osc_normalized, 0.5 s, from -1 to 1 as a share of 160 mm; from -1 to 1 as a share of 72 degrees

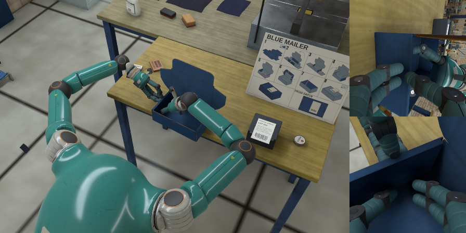R 581 95 827, 26 59 -76, 91 -41 -1, 21, tips 0 -24 148, 12 15 146, -12 14 147. L 585 141 874, 0 -88 -48, -1 -48 88, 3, tips 0 4 142, 12 -14 147, -12 -17 148. Base. Camera -269 -467 1976, 55 34 -77, 52 -86 -1

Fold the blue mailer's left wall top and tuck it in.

[-0.071, -0.285, 0.130, 0.000, 0.000, 0.000, 0.79, 0.000, 0.028, -0.007, 0.000, 0.000, 0.000, 0.000, 0.000, 0.000, -0.042, -0.050, 0.049, 0.272, -0.125, 0.020, 0.52, 0.000, 0.121, 0.021, 0.000, -0.054, -0.002, 0.000, -0.042, -0.005, 0.000, 0.000, 0.000]
